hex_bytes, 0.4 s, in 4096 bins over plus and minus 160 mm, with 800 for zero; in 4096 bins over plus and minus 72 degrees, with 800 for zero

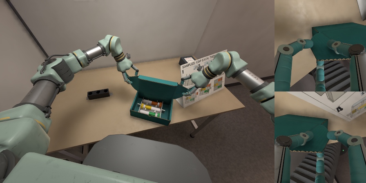R 276 487 418, -39 91 12, 61 35 -71, 34, tips 0 -25 146, 22 12 146, -22 13 146. L -34 486 510, 39 91 -12, 90 -35 25, 35, tips 0 25 146, 22 -13 147, -22 -13 147. Base. Camera 665, 0 77 64, 100 0 0

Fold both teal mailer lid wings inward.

800800800800800800D408008437FC7C77E07F98317DF7FD800800800800800800D488007CC8007C1823804837826803800800800
